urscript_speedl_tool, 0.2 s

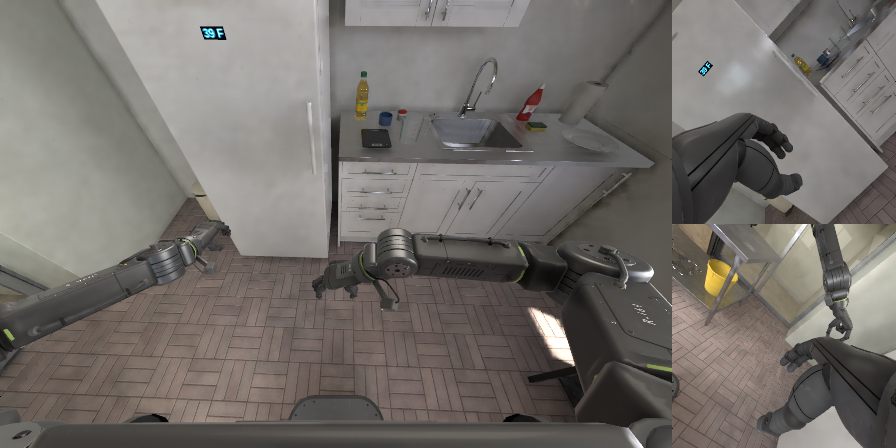R 1 504 224, -5 100 4, -100 -5 7, 64, tips 12 1 105, 20 78 105, 6 78 106, -8 34 55, -18 33 50. L -330 527 399, 1 92 39, -14 39 -91, 27, tips 12 -20 104, 20 -59 105, 6 -59 106, -8 -33 55, -18 -32 50. Base. Head 0 49. Camera 757, 0 75 66, 100 0 0

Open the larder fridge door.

speedl(in_tool([0.000, 0.000, 0.000, 0.00, 0.00, 0.00]), a=5) # right
rq_move(52) # right
set_thumb([0.000, 0.000, 0.000]) # right
set_index([0.000, 0.000, 0.000]) # right
set_middle([0.000, 0.000, 0.000]) # right
set_ring([0.000, 0.000, 0.000]) # right
set_little([0.000, 0.000, 0.000]) # right
speedl(in_tool([0.000, 0.000, 0.000, 0.00, 0.00, 0.00]), a=5) # left
rq_move(171) # left
set_thumb([0.000, 0.000, 0.000]) # left
set_index([0.000, 0.000, 0.000]) # left
set_middle([0.000, 0.000, 0.000]) # left
set_ring([0.000, 0.000, 0.000]) # left
set_little([0.000, 0.000, 0.000]) # left
set_base([0.209, -0.017, -0.02])
set_head([0.00, 0.00])
